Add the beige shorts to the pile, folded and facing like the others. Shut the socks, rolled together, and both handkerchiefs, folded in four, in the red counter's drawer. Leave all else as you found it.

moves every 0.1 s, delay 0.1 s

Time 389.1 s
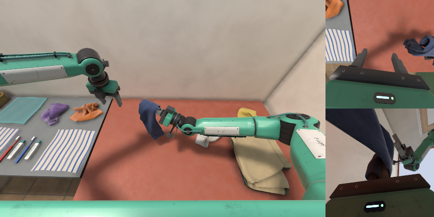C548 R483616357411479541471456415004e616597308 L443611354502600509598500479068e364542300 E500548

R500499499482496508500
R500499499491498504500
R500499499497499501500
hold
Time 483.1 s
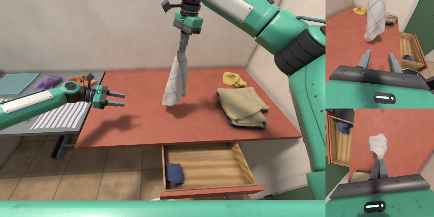C548 R521564386491600497453499588002e591537326 L455615364592536514515500401048e351575282 E500548

R494485490498512502500 L505498503501498494500e504517500
R494485490498511502500 L504498503501498494500e504516500
R494486490499511502500 L504497503501499495500e505516501
R495486490499511502500 L505497502501499495500
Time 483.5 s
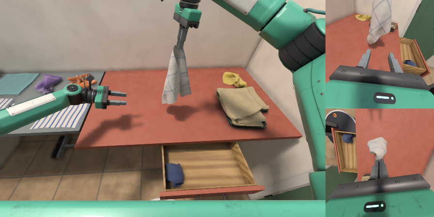C548 R518557382487599496469499595002e591534325 L456614366595528516517500401048e352581281 E500548

R496488491499510502500 L505497502501499495500
R497491493499508502500 L504498502501499496500e505513501
R497493494499506501500 L503498501501500497500e505513501
R498495495499505501500 L502499500500500498500e504511501
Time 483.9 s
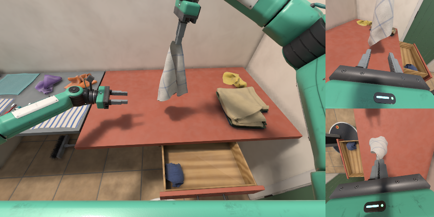C548 R515553379484599498483500599002e592532325 L458613367596521518518500402048e354587281 E500548

hold
L502499499
hold
hold
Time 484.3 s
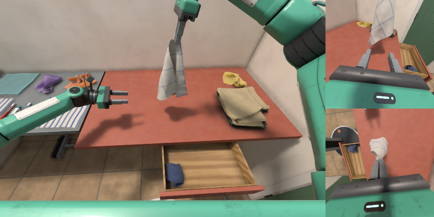C548 R514551378483598497488501599002e592532325 L458613368596520518518500402048e355589281 E500548

hold
hold
R502499498
R503499498
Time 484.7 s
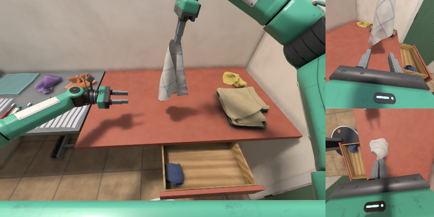C548 R514552378483598497488501599002e592532325 L459613368596520518518500402048e355589281 E500548

hold
hold
hold
hold
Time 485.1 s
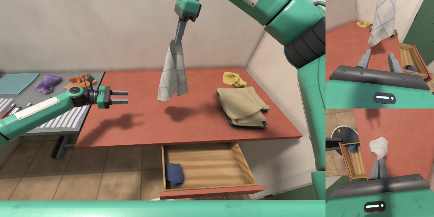C548 R515551378483598497488501599002e592532324 L458613368596520518518500402048e355589281 E500548

hold
hold
hold
hold
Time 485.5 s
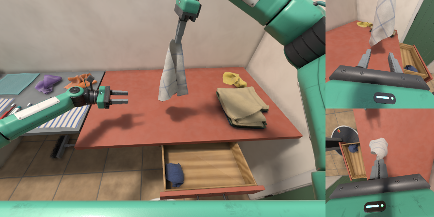C548 R515551378483598497488501599002e592532324 L458613368596520518518500402048e355589281 E500548

hold
hold
hold
hold
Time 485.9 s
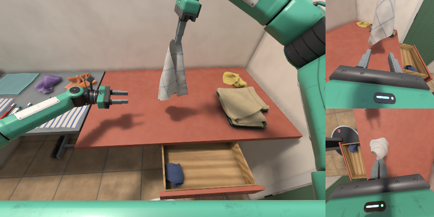C548 R515551378483598497488501599002e592532324 L458613368596520518518500402048e355589281 E500548

hold
hold
hold
hold
